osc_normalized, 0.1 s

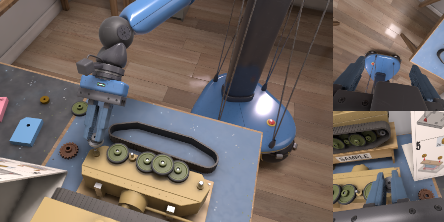R 601 -609 147, 78 -22 -59, -27 -96 0, 16. L 638 0 324, 0 0 -100, 0 -100 0, 94. Base. Camera 950 -485 684, -61 5 -79, 4 100 4

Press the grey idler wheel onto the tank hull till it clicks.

[0.012, -0.002, -0.003, 0.000, 0.000, 0.000, 1.00, 0.000, 0.000, 0.000, 0.000, 0.000, 0.000, -1.00, 0.000, 0.000, 0.000]
